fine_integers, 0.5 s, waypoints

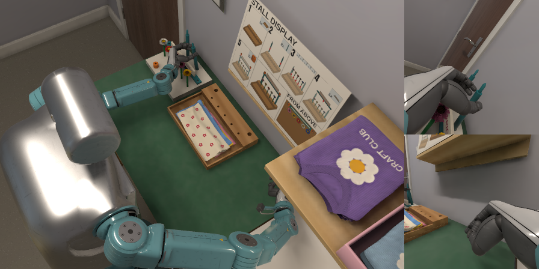R 611 -190 78, 8 74 -67, 90 24 37, 0, tips 21 44 80, 18 47 124, 6 44 75. L 649 429 151, 98 -1 -20, -1 -100 0, 27, tips 15 -26 125, 22 -68 125, 4 -68 126. Base. Camera 64 -550 1399, 28 42 -86, 85 -53 2
61075,-19011,7757,-14081,-21489,-10195,0,2109,4381,8041,1772,4738,12444,574,4355,7486,64862,42853,15058,24279,-32,19845,2733,1471,-2567,12475,2160,-6808,12549,442,-6791,12561,0,0,0

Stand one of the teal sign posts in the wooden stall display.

61081,-18986,7747,-14095,-21498,-10192,0,2105,4393,8048,1683,4810,12516,572,4354,7476,64902,42835,15052,24223,-5,19889,1434,1479,-3265,12480,2061,-6117,12553,443,-6082,12567,-10,3,2
